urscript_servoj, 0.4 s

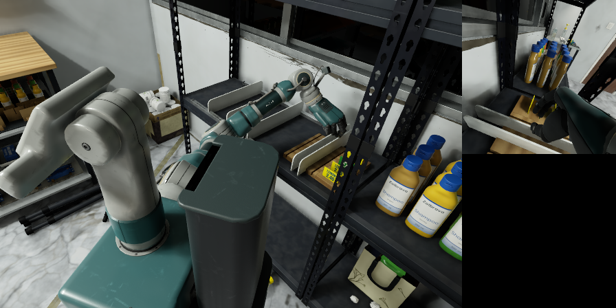R joints 26 68 113 74 -92 -87 76, -250 -696 784, -28 -25 -92, -81 58 9, 16, tips 14 31 125, 24 62 125, 6 62 125, -10 40 66, -21 40 59. Torso joints 410. Base. Camera -159 205 1360, 23 -73 -64, -95 -32 1
servoj([0.4512, 1.1926, 1.9764, 1.2861, -1.6089, -1.5153, 1.3203])
rq_move(213)
set_thumb([0.014, 0.031, 0.125])
set_index([0.024, 0.062, 0.125])
set_middle([0.006, 0.062, 0.125])
set_ring([-0.010, 0.040, 0.066])
set_little([-0.021, 0.040, 0.059])
set_torso([0.410])
set_base([0.000, 0.000, 0.0000])

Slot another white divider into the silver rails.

servoj([0.4507, 1.1712, 2.0157, 1.2825, -1.6174, -1.4741, 1.3464])
set_middle([0.007, 0.062, 0.125])
set_base([0.000, 0.000, -0.0001])
